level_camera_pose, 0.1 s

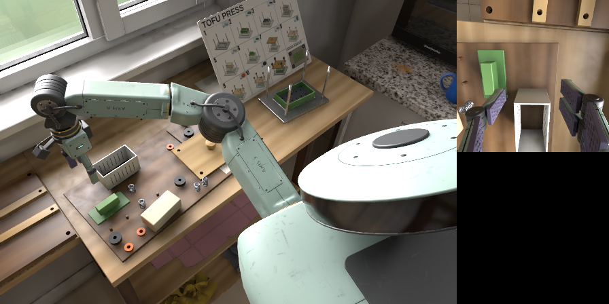R -365 763 593, 0 100 0, -71 0 70, 73. Base. Camera 864, 0 76 65, 100 -1 0
R409691398500600500429500570073 B500500500

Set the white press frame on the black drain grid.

hold
